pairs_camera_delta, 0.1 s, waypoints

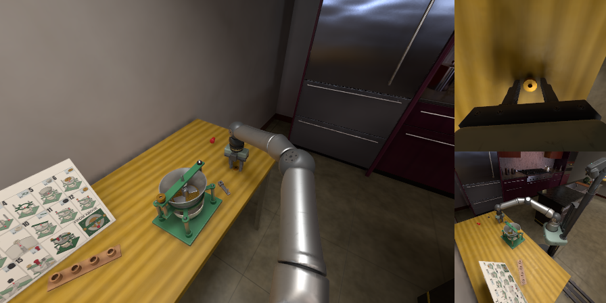R 45 81 1005, 0 78 62, 91 25 -32, 42. Base. Camera 704, 0 -78 -62

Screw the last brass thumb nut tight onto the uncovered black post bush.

position x=+0 y=+0 z=+0 rotation rx=+0.0 ry=-0.7 rz=+0.1 grip=-42
